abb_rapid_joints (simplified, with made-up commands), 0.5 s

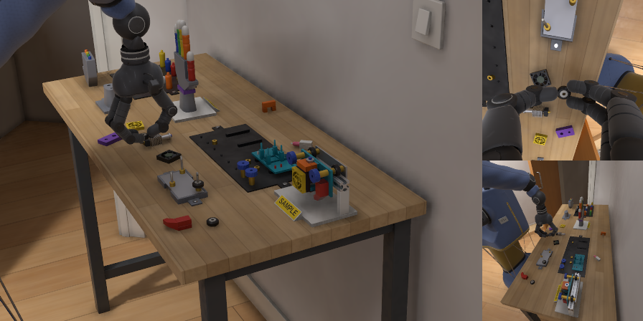R joints 135 25 -114 128 -61 29 -5, 550 -33 66, 0 1 -100, -95 -30 0, 14, tips 0 -19 158, 15 16 160, -15 17 160. Torso joints 404. Base. Camera 450 -1667 759, 17 89 -42, 98 -21 -5
MoveAbsJ [135.3,24.5,-114.2,128.4,-61.1,29.3,-4.8], v10, fine, tool0;
g_MoveTo 13.6;
Set_thumb [0.0,-19.3,158.1];
Set_index [15.2,16.1,160.0];
Set_middle [-15.2,17.4,160.0];
Set_torso [404.0];
Set_base [0.0,0.0,0.0];

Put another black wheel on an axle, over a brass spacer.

MoveAbsJ [137.8,34.4,-121.0,128.6,-65.1,28.7,-17.7], v300, fine, tool0;
g_MoveTo 10.9;
Set_thumb [0.0,-17.7,157.5];
Set_index [15.2,15.2,159.4];
Set_middle [-15.2,15.8,159.7];
Set_base [-0.1,0.1,0.0];
